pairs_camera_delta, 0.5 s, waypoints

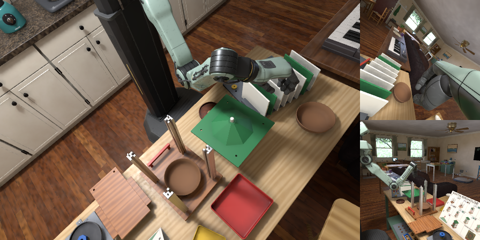R 325 -112 727, 47 47 75, 85 -46 -25, 13, tips 20 40 149, 27 72 150, 5 72 150, -16 73 145. Base. Camera 915, -18 -50 -85

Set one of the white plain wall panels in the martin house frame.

position x=+144 y=-100 z=+98 rotation rx=-3.6 ry=-12.3 rz=-2.3 grip=+1 thumb thumb_x=+0 thumb_y=-1 thumb_z=+0 index index_x=+0 index_y=+0 index_z=+0 middle middle_x=+0 middle_y=+0 middle_z=+0 ring ring_x=+0 ring_y=+0 ring_z=+0 | base forward=+0 left=+0 turn_left=+0.0
